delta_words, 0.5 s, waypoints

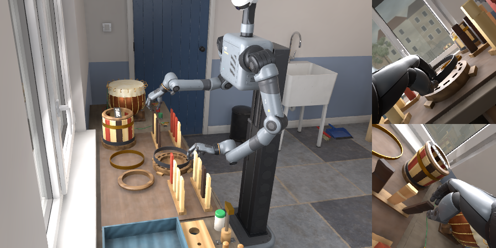R -177 778 2042, -4 97 24, -97 1 -23, 25, tips 17 26 124, 25 68 124, 6 68 124, -13 40 67. L 55 916 1655, -67 74 -6, 74 67 5, 0, tips 17 -43 120, 24 -57 124, 6 -56 125, -14 -43 56. Base. Camera 980, 1 40 92, 100 -3 0

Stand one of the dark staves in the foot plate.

R left 4 down 5 near 2 close 4t500502500i500499500m500499500r500500500 L right 2 down 2 away 9 tipnear 1 tipright 4t504479490i498520490m500521485r500500500 B500500500
